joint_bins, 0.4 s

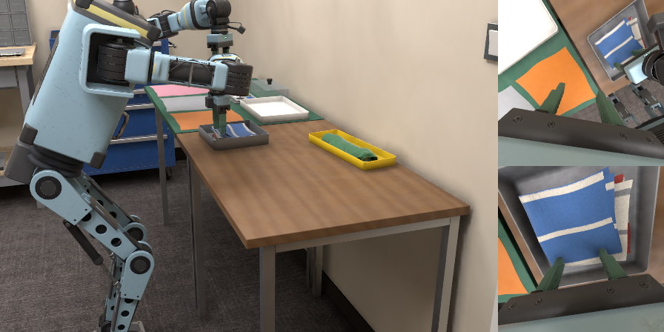R joints 107 8 -94 98 -101 87 -93, 419 35 825, 0 0 -100, 6 -100 0, 65. L joints 119 47 -75 109 -83 101 19, 477 207 1008, 1 -7 -100, -70 -71 5, 59. Torso joints 393. Base. Camera -54 -1864 1381, 27 90 -34, 96 -30 -1

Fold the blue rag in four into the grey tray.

125 127 126 126 125 125 127 151 128 128 128 128 128 128 128 137 128 128 128 128
